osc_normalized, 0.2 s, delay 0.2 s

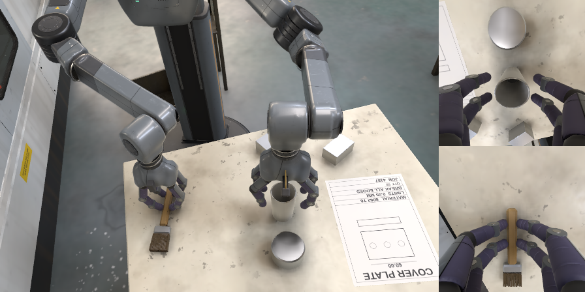R 716 110 20, -1 0 -100, -6 100 0, 15, tips 22 -16 176, 22 18 175, -22 17 176, -22 -17 175. L 730 431 90, 0 0 -100, 0 -100 0, 81, tips 22 50 176, 22 -50 175, -22 -50 175, -22 50 175. Camera 1231 419 872, -63 -16 -76, -12 99 -11

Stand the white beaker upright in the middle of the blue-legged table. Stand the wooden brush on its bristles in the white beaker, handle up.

[0.001, 0.065, 0.215, 0.076, 0.062, -0.073, 1.00, 0.000, 0.000, 0.000, 0.000, 0.000, 0.000, 0.000, 0.000, 0.000, 0.000, 0.000, 0.000, -0.035, 0.060, 0.166, 0.000, 0.000, 0.000, -0.08, 0.000, 0.000, 0.000, 0.000, 0.000, 0.000, 0.000, 0.000, 0.000, 0.000, 0.000, 0.000]
